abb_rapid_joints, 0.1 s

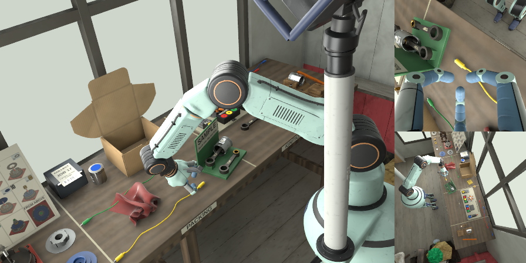R joints -36 51 85 -36 64 -33, 459 197 49, 4 -57 -82, -5 82 -57, 25, tips 0 -21 133, 18 10 133, -18 10 133. Torso joints 300. Base. Camera -290 789 947, 62 -53 -58, -71 -70 -11
MoveAbsJ [-35.7,51.4,85.4,-36.3,64.1,-33.3], vmax, fine, tool0;
g_MoveTo 25.2;
Set_thumb [0.0,-21.0,132.7];
Set_index [17.6,10.2,132.6];
Set_middle [-17.7,10.2,132.6];
Set_torso [300.0];
Set_base [0.0,0.0,0.0];

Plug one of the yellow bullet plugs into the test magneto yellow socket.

MoveAbsJ [-34.1,51.6,88.3,-38.0,61.0,-32.2], vmax, fine, tool0;
Set_thumb [0.0,-21.1,132.1];
Set_index [17.9,10.4,132.7];
Set_middle [-17.9,10.4,132.7];
